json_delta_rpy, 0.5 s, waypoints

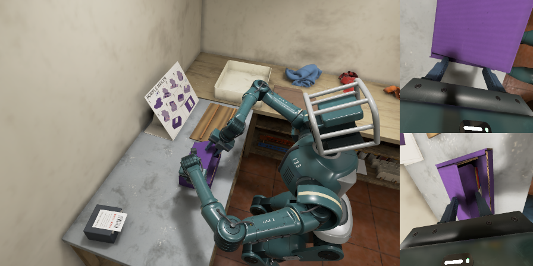R 477 -39 909, 45 1 -89, -89 -1 -45, 41. L 506 117 864, 0 -33 -94, -100 -2 0, 79. Base. Camera 297 771 1803, 21 -70 -69, -95 -31 3

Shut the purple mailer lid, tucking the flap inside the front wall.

{"right": {"position": {"x": -20.8, "y": -0.4, "z": -33.8}, "rotation": {"roll": -0.2, "pitch": 15.4, "yaw": 0.0}, "grip": 0.50}, "left": {"position": {"x": -0.7, "y": 7.7, "z": 10.0}, "rotation": {"roll": 0.8, "pitch": 0.7, "yaw": 0.0}, "grip": 0.73}, "base": {"forward": -0.1, "left": 0.1, "turn_left": 0.0}}
